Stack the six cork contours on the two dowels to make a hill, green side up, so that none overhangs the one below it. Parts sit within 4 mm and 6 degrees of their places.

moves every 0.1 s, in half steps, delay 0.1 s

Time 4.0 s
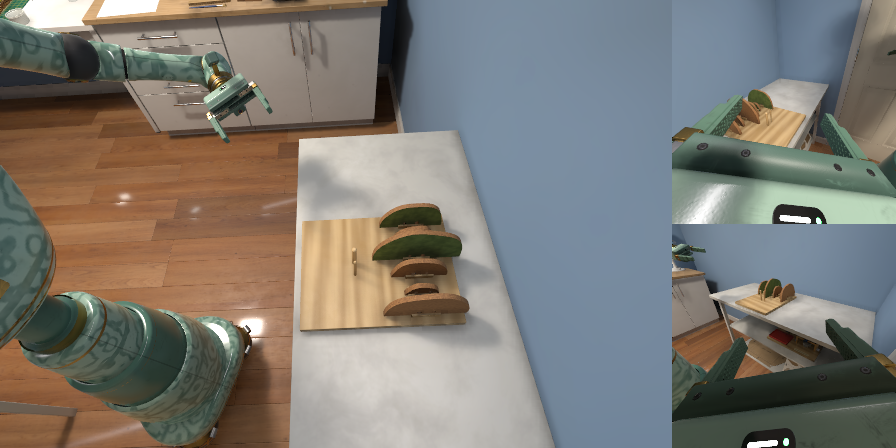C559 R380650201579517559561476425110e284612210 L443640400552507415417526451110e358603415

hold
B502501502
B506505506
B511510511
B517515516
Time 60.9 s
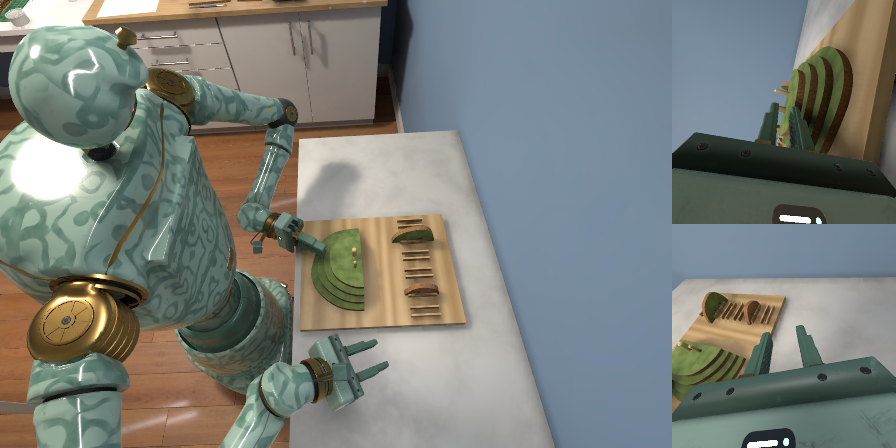C559 R513679284579550535541499409034e434625205 L484695348588506453492600497018e454665438

R520496571496510500500 L507470560473490521504
R522496571494512498500 L515474567471490522500
R522498571494514498500 L522478569471488522504
R520500569492516500500 L526482571471488522500
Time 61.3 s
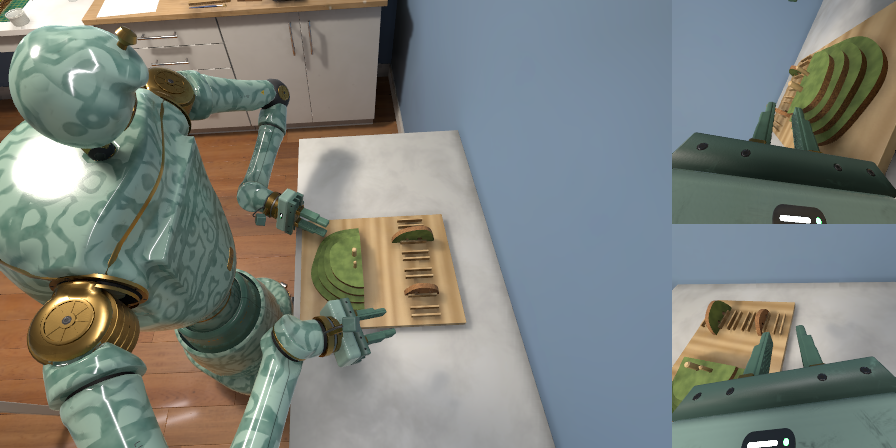C559 R518678299582550527534496406034e454627215 L487689362590512458476594475028e448658450

R520500569492518500500 L528484571471488524504
R520502569490518503500e577516594 L530486569473488523500e468446550
R520502569490518505500 L529490565473488521504e468450542
R520502569490518505500 L527492561473488521500e464454538
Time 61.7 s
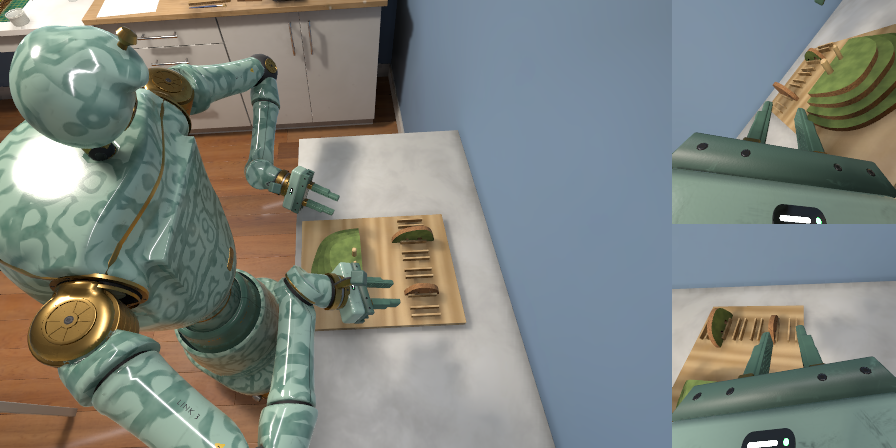C559 R523679314584553513522490403034e472632234 L493686377591519463464581454036e441648462

R518504569492516506500 L525492557473488521500
R518504569493516510500 L523490553473488521500
R516504569495514512500 L523490549473486523500
R516506571497512516500 L518492547473486523500
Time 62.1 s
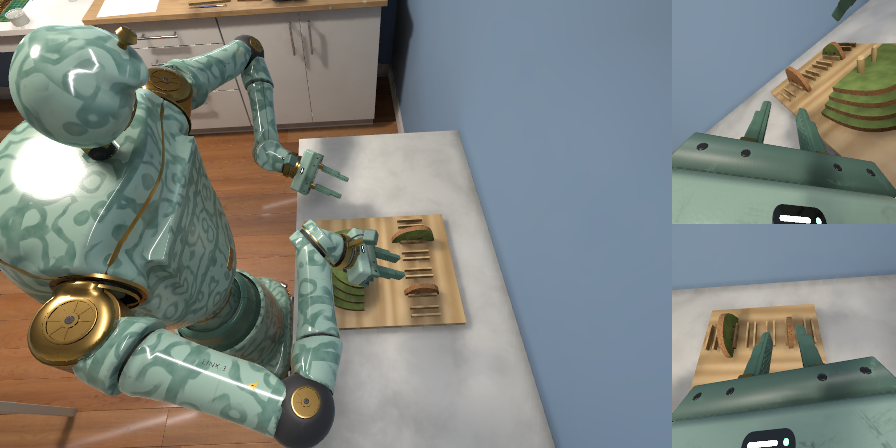C559 R527680329581559499510485402034e482635256 L498684389590527467457562434036e432638470

R516508571499510518500 L516492543473488523500
R518508569503508522500 L514492541473488523500
R518508569507506524500 L514492537473486523500
R517510565509504524500 L512492535475486523500
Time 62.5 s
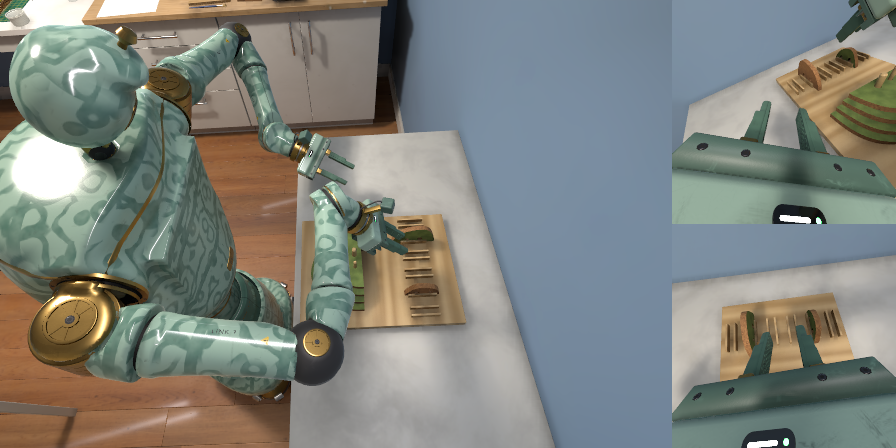C559 R531682345571570493505486401034e485635275 L502683399588536469456539419036e425632474

R517514559511504523500 L510490536475488523500
R517516551513502521500 L508490534475488523500
R518516543513500519500 L508490532475488523500
R522522533513500513500 L507492528479488519500
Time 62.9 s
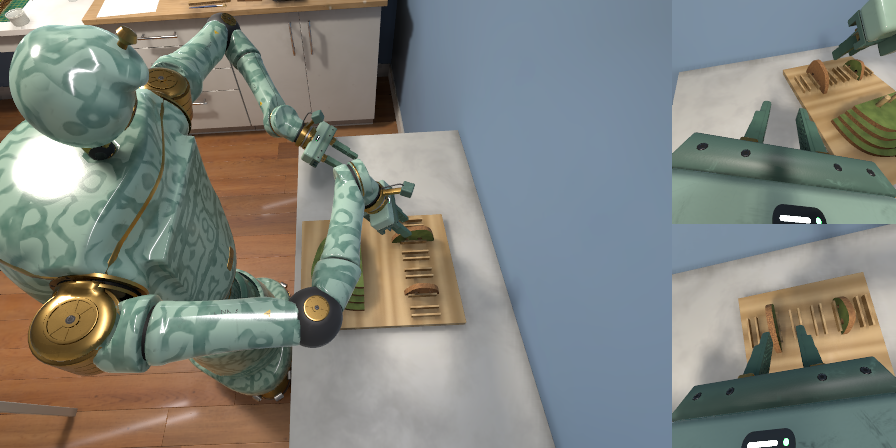C559 R534686357558582497504494400034e485636288 L504681406584545470460514410036e419627476

R521524523510500509500 L507494524483490515500
R515516511 L505496514491496510500
R506506502
R502500498 L498498500500500500500
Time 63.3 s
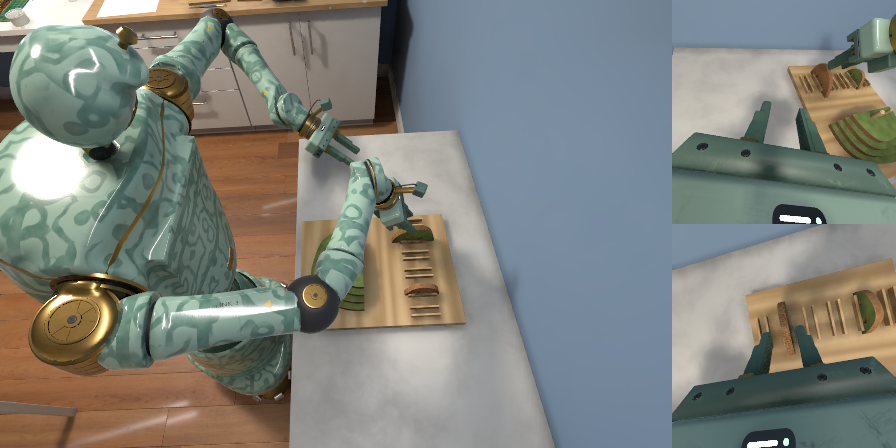C559 R538690362552585501503499400034e483637294 L506680411581550469464500407036e415625477

hold
hold
L500500500
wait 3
L498500498
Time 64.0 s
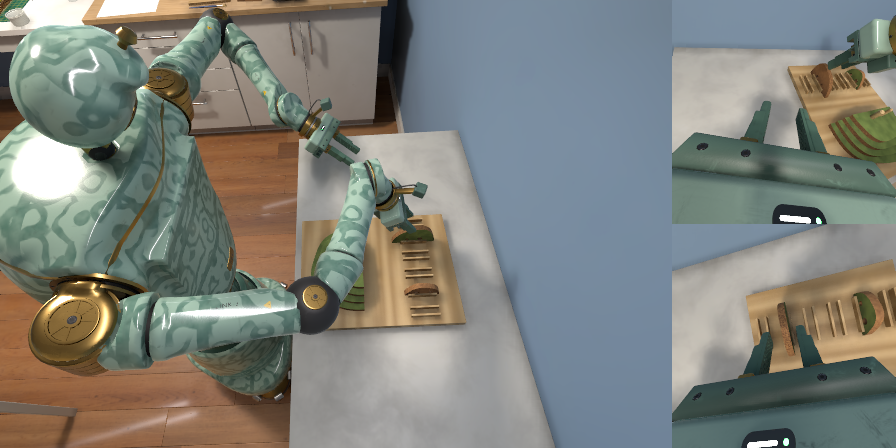C559 R538690362553585502504500400034e483638293 L506680411581550469464500407036e415625477

hold
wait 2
R512522499
R524544501
R526546501
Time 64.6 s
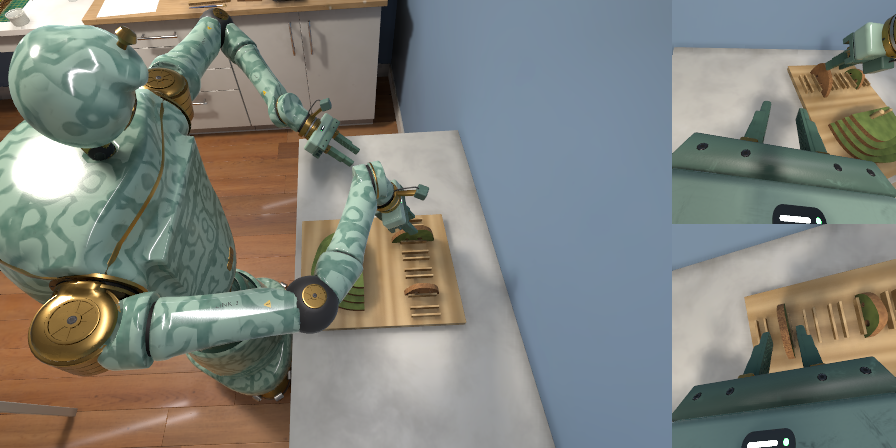C559 R540693362552585501504499400034e483638294 L505680410581550469464500407036e415625477

R520534501
R512518501
hold
hold
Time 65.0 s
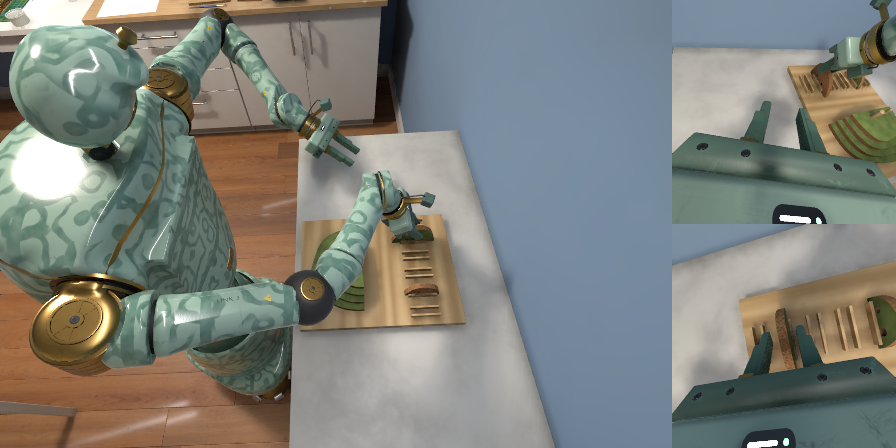C559 R544699362552585502504500400034e481641298 L505680410581550469464500407036e415625477

R498500498500500500466
hold
hold
hold
hold
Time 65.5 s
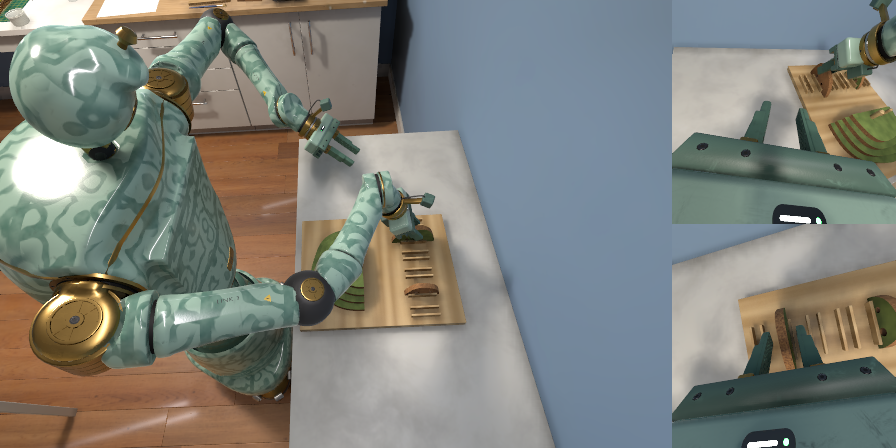C559 R544700362552585502504500400022e481642298 L505680410581550469464500407036e415625477

hold
R500496500
R500480500
R498462500502498500500
R496450498502492494500
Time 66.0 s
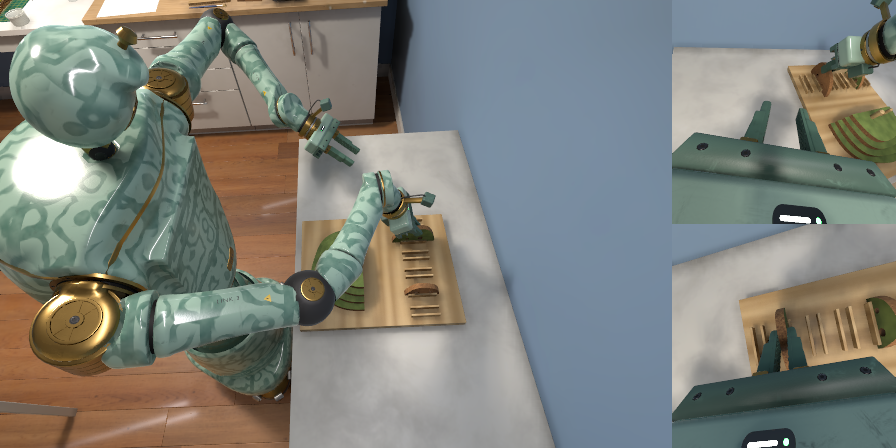C559 R544698362552585502504500400011e482641298 L506680410581550469464500407036e415625477

R496446496503484486500
R494454492505478480500
R490466491505474478500
R486472491503470478500
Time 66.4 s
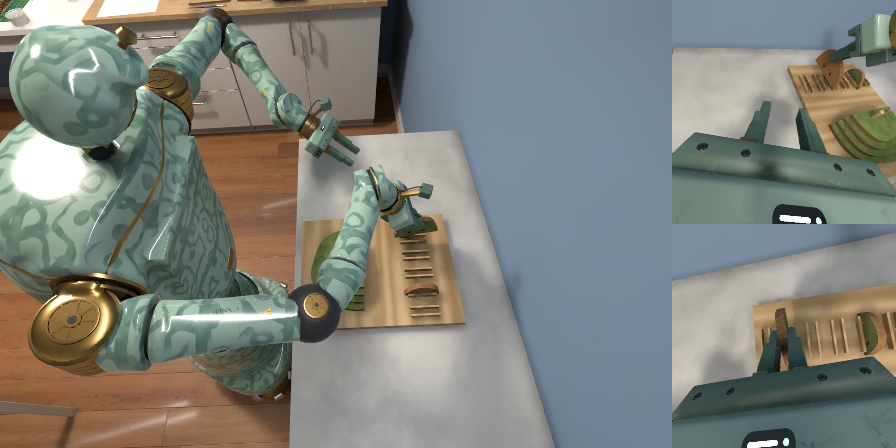C559 R543687361560580510515501401011e484638288 L505680411581550469464500407036e415625477

R486476491503470478500
R484478491501470480500
R480482491499470480500e499492446
R478482491497470480500
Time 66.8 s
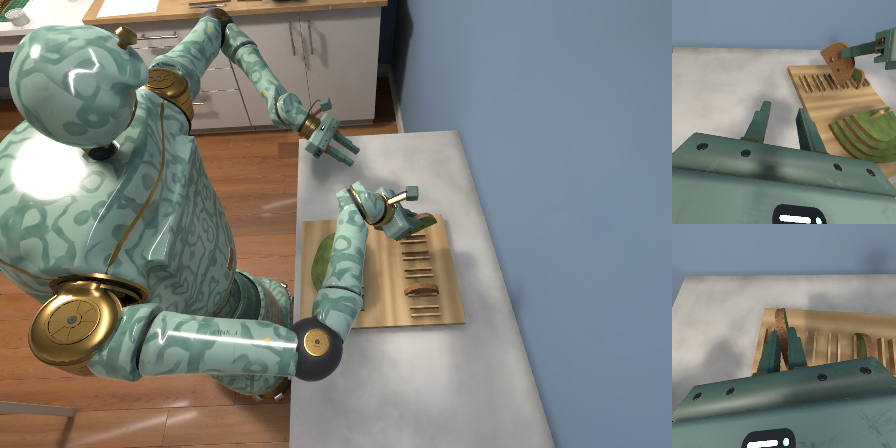C559 R540682359568569526536499407011e485638275 L505680410581550469464500407036e415625477

R475484489495468480500
R473488487493468482500
R471490487493470482500
R469490490491470482500
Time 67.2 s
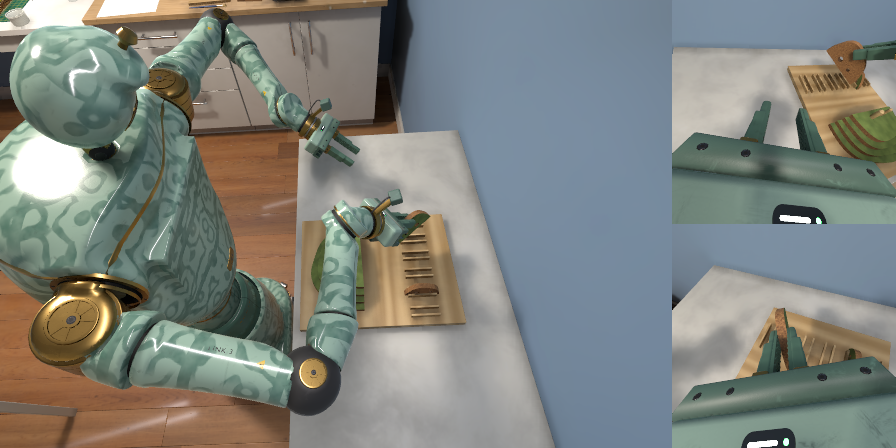C559 R535679357569560540556489418011e484636264 L505680410581550469464500407036e415625477

R467490488487472481500
R465492486485472481500
R463496486485474481500
R463498486483476481500
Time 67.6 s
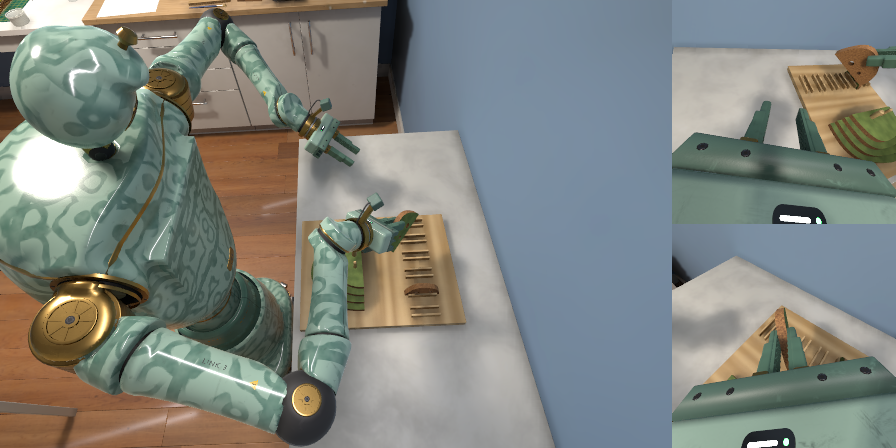C559 R527677354568554550570473434011e482634256 L505680410581550469464500407036e415625477

R461498486481478479500
R459500486479478479500
R459502484479480479500
R457502486479482477500
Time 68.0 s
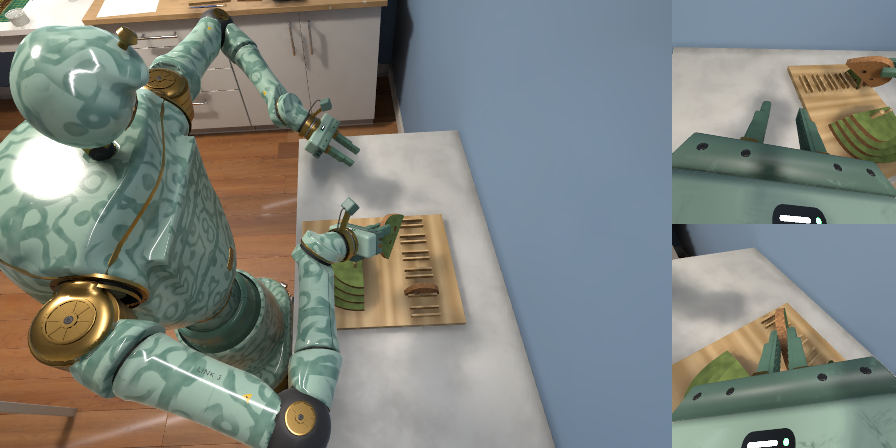C559 R519677351567551555575454452011e481632250 L505680410581550469464500407036e415625477

R459504486479486473500
R459508486479488473500
R459510488479490473500
R461510488480490471500
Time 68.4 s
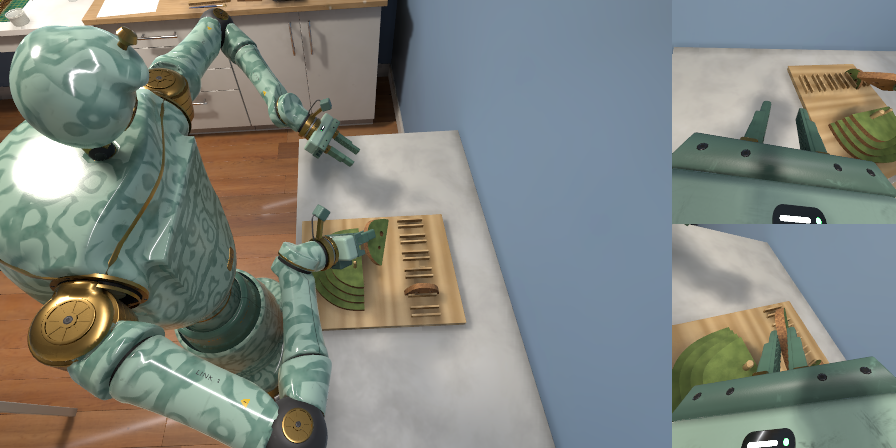C559 R510678348569547555568434470011e480633248 L505680410581550469464500407036e415625477

R463512490482492469500
R465512490482494469500
R466514492484494469500
R470516494486494467500
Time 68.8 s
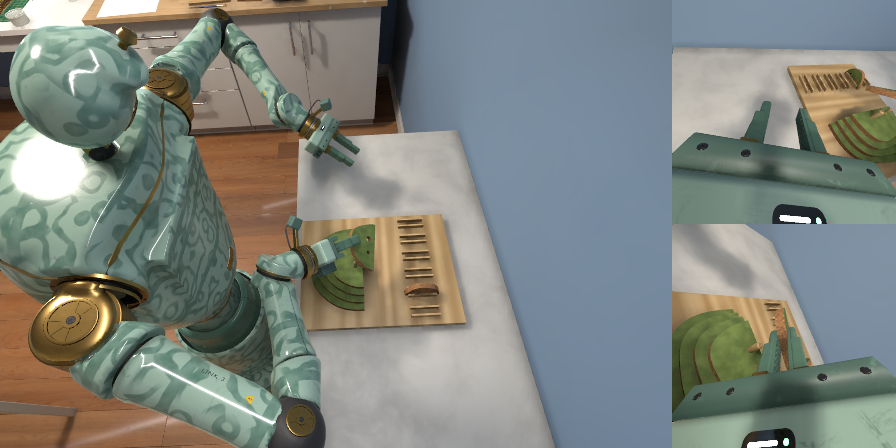C559 R502680345576538553553416484011e479638249 L505680410581550469464500407036e415625477

R474516493488496465500
R478516495488496465500
R482518497490496466500
R488518497492496468500
